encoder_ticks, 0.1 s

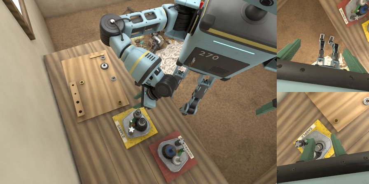R joints 114 50 -106 123 -111 103 147, 425 -310 958, 14 -48 -87, -96 -29 0, 41. L joints 119 40 -67 113 110 -114 79, 395 177 1181, 0 0 -100, 0 -100 0, 110. Torso joints 460. Base. Camera 724 -252 1624, -47 -9 -88, -34 93 9
3345,2618,840,3451,781,3217,3716,41,3408,2500,1290,3329,3297,754,2944,110,460,0,0,2048

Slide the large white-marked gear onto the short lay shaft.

3345,2712,817,3494,772,3215,3742,41,3410,2499,1291,3329,3298,752,2945,110,459,0,0,2048
